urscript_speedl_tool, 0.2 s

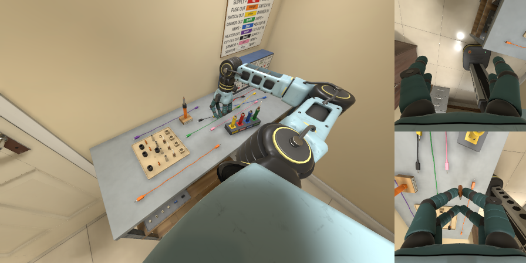R 109 440 486, -8 99 -7, 69 0 -73, 3, tips 19 -9 130, 19 10 130, -19 5 129, -19 -7 129. L -433 292 -79, 0 100 0, 62 0 78, 112, tips 19 66 131, 19 -66 131, -19 -66 131, -19 66 131. Base. Head -52 50. Camera 619, 0 76 65, 100 0 0

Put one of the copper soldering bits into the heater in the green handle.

speedl(in_tool([0.211, 0.077, -0.059, 0.00, 0.00, 0.00]), a=5) # right
rq_move(255) # right
set_thumb([0.000, 0.000, 0.000]) # right
set_index([0.000, 0.000, 0.000]) # right
set_middle([0.000, 0.000, 0.000]) # right
set_ring([0.000, 0.000, 0.000]) # right
speedl(in_tool([0.000, 0.000, 0.000, 0.00, 0.00, 0.00]), a=5) # left
rq_move(0) # left
set_thumb([0.000, 0.000, 0.000]) # left
set_index([0.000, 0.000, 0.000]) # left
set_middle([0.000, 0.000, 0.000]) # left
set_ring([0.000, 0.000, 0.000]) # left
set_base([0.000, 0.000, 0.00])
set_head([0.00, 0.00])
